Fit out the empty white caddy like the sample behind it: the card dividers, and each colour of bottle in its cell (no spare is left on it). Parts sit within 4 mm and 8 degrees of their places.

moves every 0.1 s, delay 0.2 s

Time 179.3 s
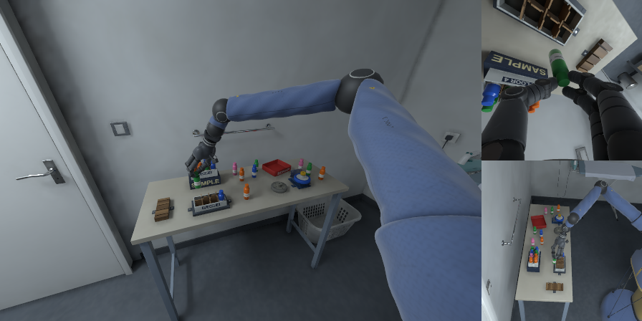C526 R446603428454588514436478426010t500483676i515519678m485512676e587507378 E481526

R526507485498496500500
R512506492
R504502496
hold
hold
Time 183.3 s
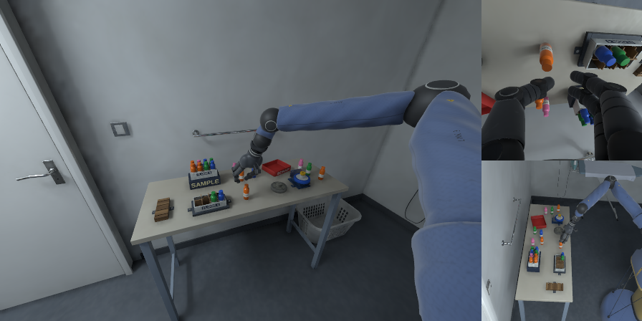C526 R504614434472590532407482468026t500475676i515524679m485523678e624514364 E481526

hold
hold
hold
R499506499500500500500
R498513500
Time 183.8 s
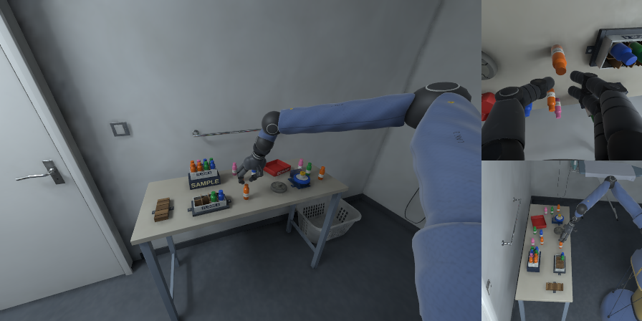C526 R508618435475591534405484474026t500475676i515524679m485523678e626515363 E481526

R498515500
R499513500t500503500i500495499m500496500
R499509499500501501500t500510500i500494499m500490500
R499505498m500495500
R500501498500500500500t500504500i500495500m500495500
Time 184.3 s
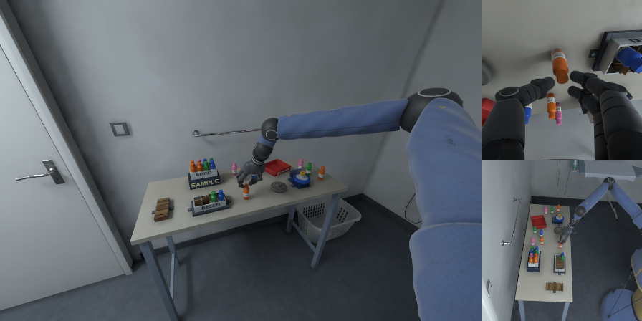C526 R508625436475591534405484474023t500477676i515522678m485522678e625518365 E481526

Rt500499500i500499500m500500499
Rt500502499i500495499m500497499
Rt500506497i500494497m500496498
R499498499t500507497m500495499
R499490499t500507498i500493498m500495499e500495498
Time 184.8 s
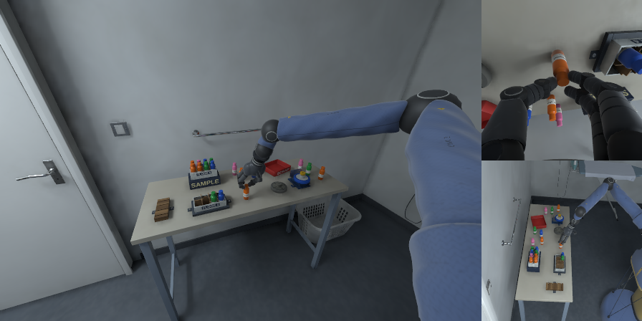C526 R508626436475591534405483475013t500482676i515520678m485515677e625519365 E481526

R499479498e501490496
R497465497t500506498i500492498e500487495
R495455497500498500500t500506498i500491497e500484493
R490448496500496500500i500490497m500499500e497480493
R485444493500495500500e494478494
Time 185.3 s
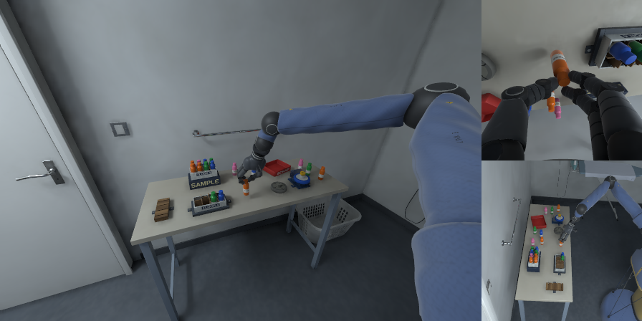C526 R507615435475591534405483474009t500484676i515520678m485510676e625515364 E481526

R476445490499492500500e490477496
R467449487499488501500e484479499
R458456484499485501500e479481503
R452464481499482501500e475484506
R447474479499480501500e472488509
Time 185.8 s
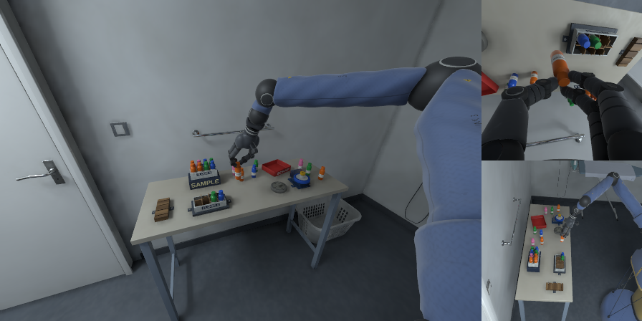C526 R494587431469591528410482459008t500484676i515520678m485509676e621502361 E481526

R444482478498479502500e469492512
R443490478498479502500e467497515
R445500479499480502500e467502516
R461525484499486502500e477514517
R478548490499492502500e489525518
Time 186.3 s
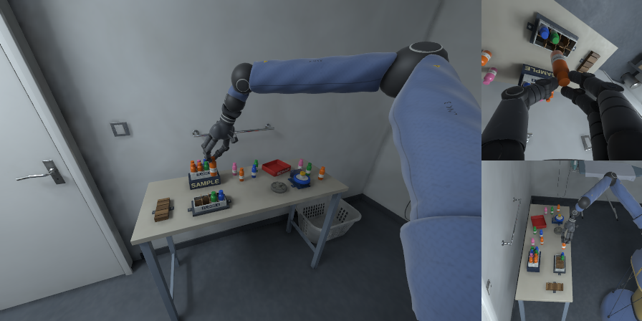C526 R465577419459590512432479430008t500484676i515520678m485509676e603494366 E481526

R492555495499496502500e497530517
R498550498e500528514
R500538498
R499525498501500500500
R500512498
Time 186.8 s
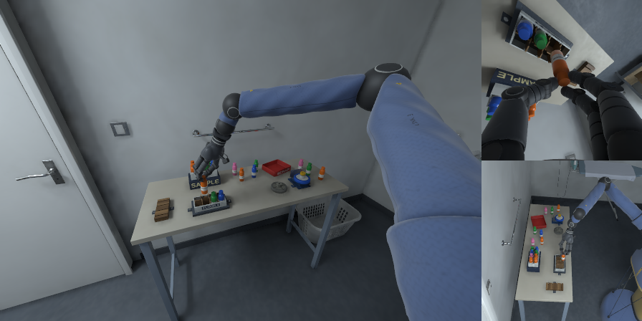C526 R456602416457590505441476423008t500484676i515520678m485509676e595504374 E481526

hold
R500499499
hold
hold
hold
R500506498501500499500
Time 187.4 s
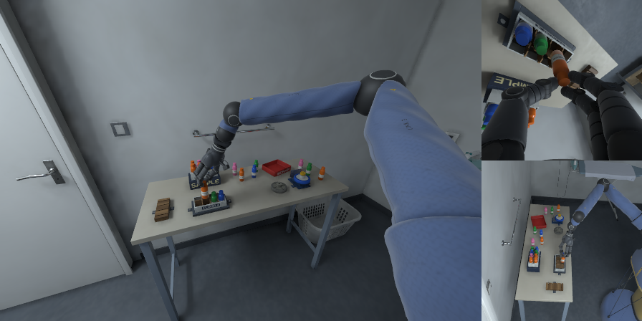C526 R456607416457590506441477422008t500484676i515520678m485509676e595508376 E481526

R500513498501500498500
R500517499
R499518499501500500500
R499519499e499510504
R500520499
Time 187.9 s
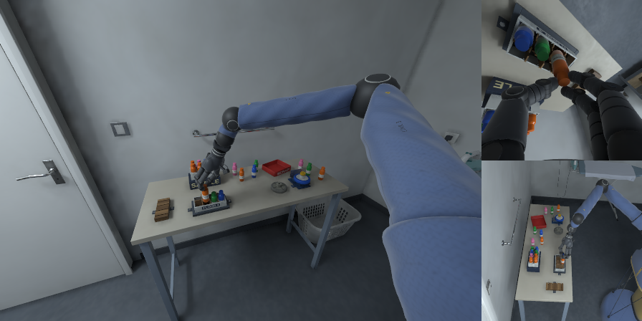C526 R456613416458591507441479422008t500484676i515520678m485509676e594510377 E481526

R500520498
R500518498t500504499i500492498
R499511499t500501499i500497499
R499505499t500499500i500501500m500501500
Rt500498500i500502500m500503500
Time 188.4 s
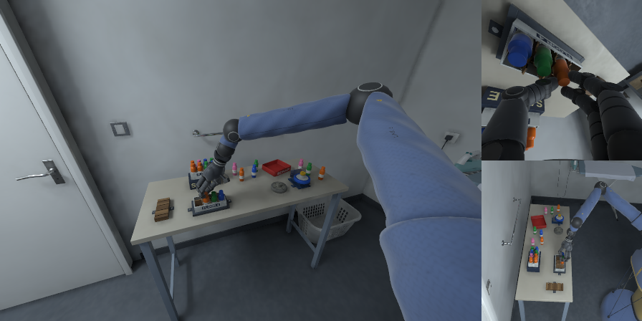C526 R456624416458590507441479422009t500483676i515520678m485509676e593515379 E481526

Rt500497500i500504500m500504500
Rt500496500i500504500m500505500
Rt500494500i500505499m500510501
Ri500501499m500510501
Ri500499500m500508502
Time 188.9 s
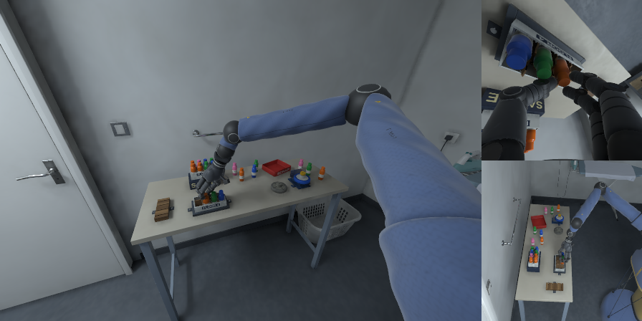C526 R456625416458590507441479422017t500479676i515524679m485513676e593516380 E481526

R500496498i500498500
R500489498m500502501
R500481499e499492497
R501474502m500501500e501487495
R506473509500503500500
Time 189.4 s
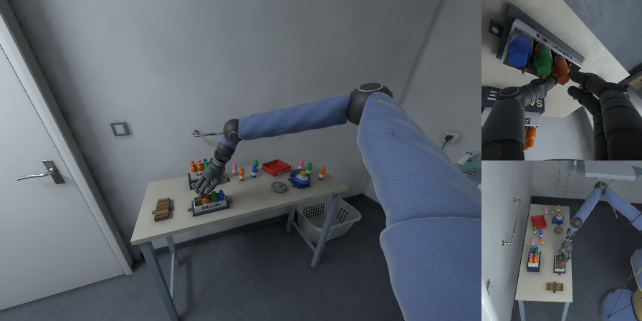C526 R456622415458590507441479422025t500475676i515524678m485522678e593515379 E481526

R517478524501508500500
R527487538501512500500
R532494545501514500500e514504496
R532498546501514500500e512503496
R532499546502514499500
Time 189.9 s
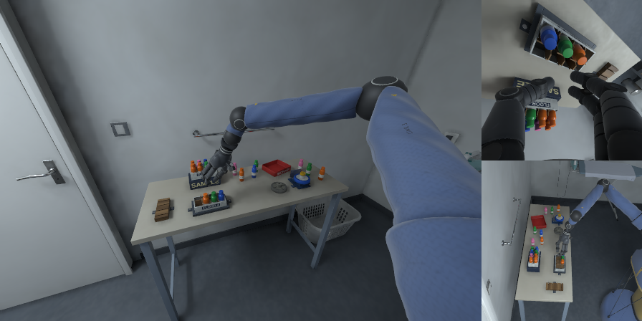C526 R465612429459590513431479430026t500475676i515524678m485523678e599511376 E481526

R532499545502515499500
R532500545502515500500
R533501546502515500500e505507501
R533502546502515499500e500505502
R531503546503514499500e498508504
